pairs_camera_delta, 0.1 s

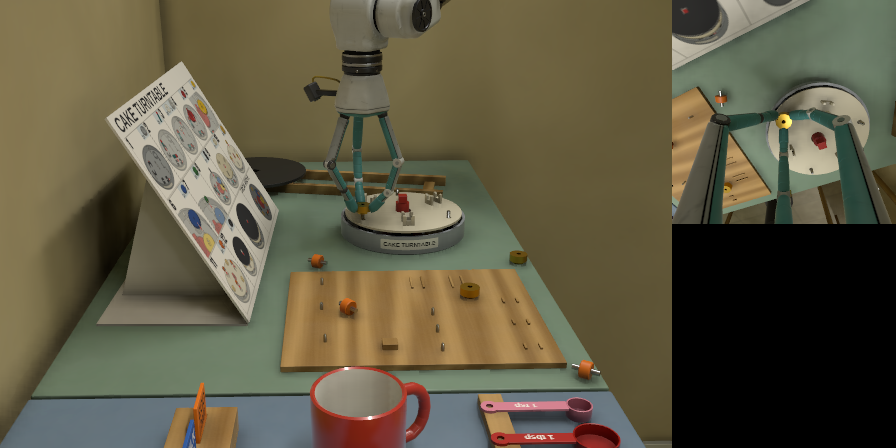R 41 -32 1218, 1 94 34, 80 -21 56, 20, tips 0 -16 198, 13 8 199, -15 8 199. Base. Camera 459, -1 -94 -35

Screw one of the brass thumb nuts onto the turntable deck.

position x=+0 y=+4 z=+2 rotation rx=-0.1 ry=-0.1 rz=+0.1 grip=-14 thumb thumb_x=+0 thumb_y=+9 thumb_z=-3 index index_x=-12 index_y=-6 index_z=-4 middle middle_x=+13 middle_y=-7 middle_z=-4 | base forward=+0 left=+0 turn_left=+0.0
